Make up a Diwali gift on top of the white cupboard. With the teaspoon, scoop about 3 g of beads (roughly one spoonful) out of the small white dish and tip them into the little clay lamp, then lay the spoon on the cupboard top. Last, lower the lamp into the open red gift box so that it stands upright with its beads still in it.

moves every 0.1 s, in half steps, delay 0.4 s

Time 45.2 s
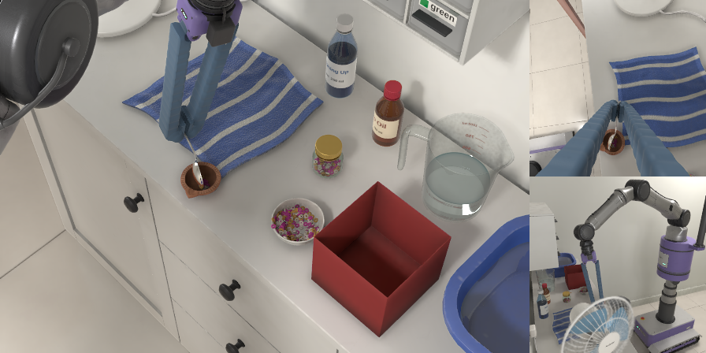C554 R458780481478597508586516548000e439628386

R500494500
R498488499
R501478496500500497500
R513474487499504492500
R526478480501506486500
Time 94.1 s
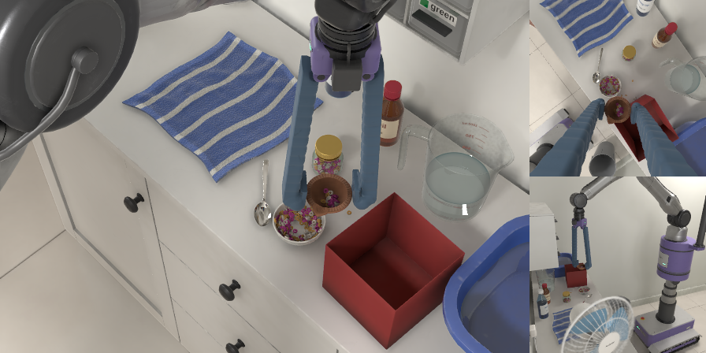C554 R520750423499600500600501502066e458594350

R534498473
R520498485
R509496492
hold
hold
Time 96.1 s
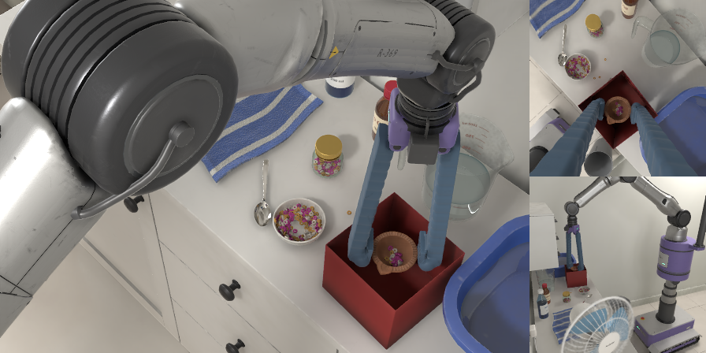C554 R540768410500600499600500492066e471606349

R500542497
R500530497
R498518499
R498512499
R498510499500500500510
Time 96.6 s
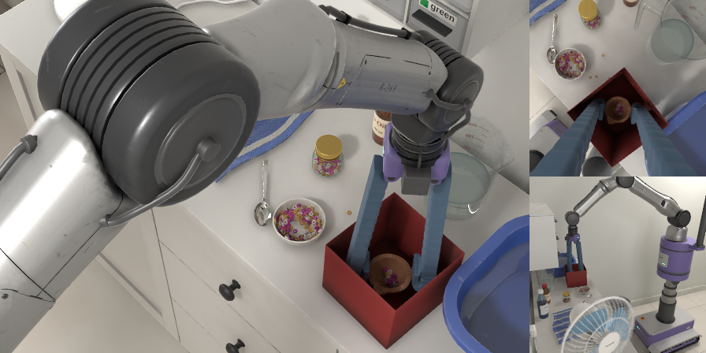C554 R540783410500600500600500492066e475614352

R498504499500500500509
hold
hold
hold
hold
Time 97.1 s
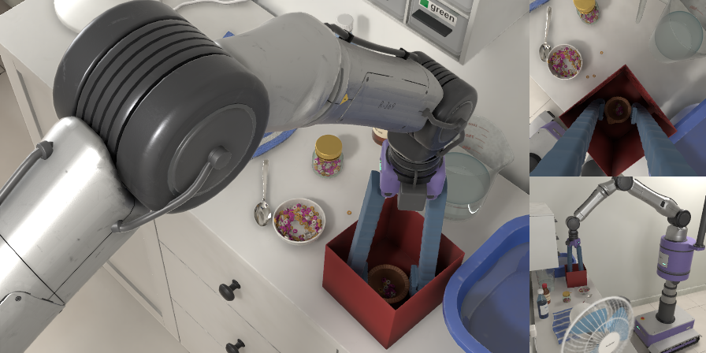C554 R540789410500600500600500492071e476617353

hold
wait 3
R498488499
R498478499
R498464499
R500452500
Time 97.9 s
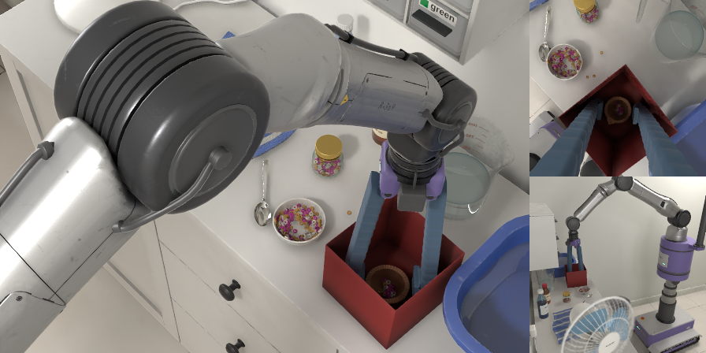C554 R539789410500600500600500492075e476617353

R500436500
R498422499
R500414497
R500414497
R498414499
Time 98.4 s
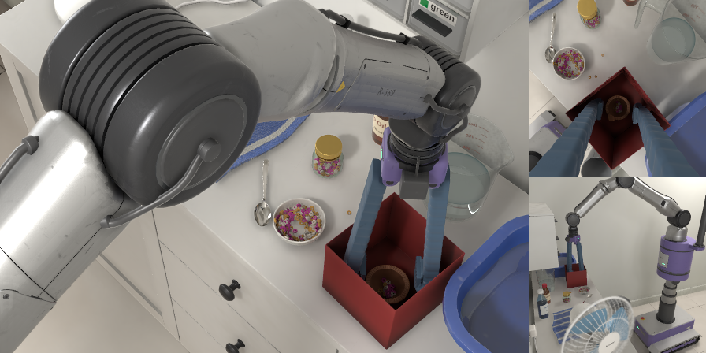C554 R540779410501600500600499492075e473610350

R495414496
R486416486
R475422473
R471432469
R474446472
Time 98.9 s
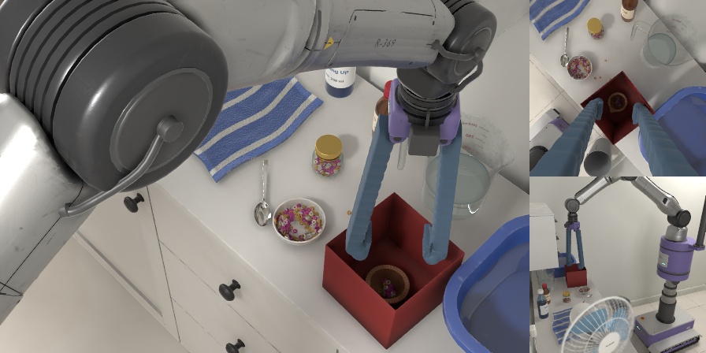C554 R539755410501600500600499492075e468598345

R482466481
R489480489
R494490495
hold
hold
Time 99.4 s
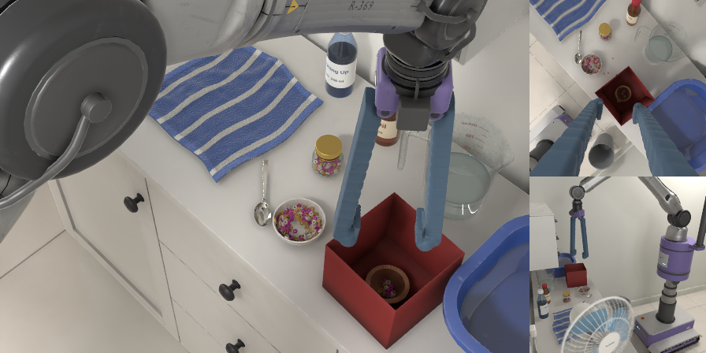C554 R533740403501600501600499492075e460585338

hold
hold
hold
hold
hold
